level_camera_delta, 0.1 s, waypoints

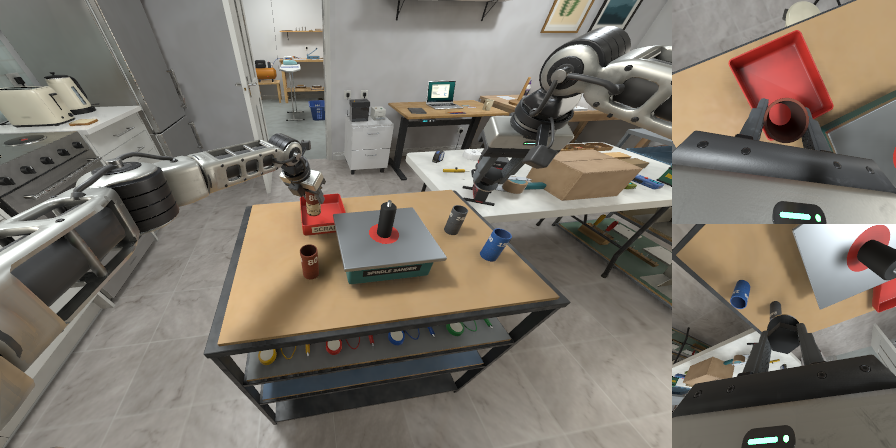R 317 221 415, 6 93 36, -99 1 14, 36. L -69 381 582, 23 88 42, 88 0 -48, 44. Base. Head 11 40. Camera 512, 0 64 77, 100 0 0

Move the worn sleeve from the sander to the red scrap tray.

R500500500500499500497 L500550501500500500494 B500500500 E499499
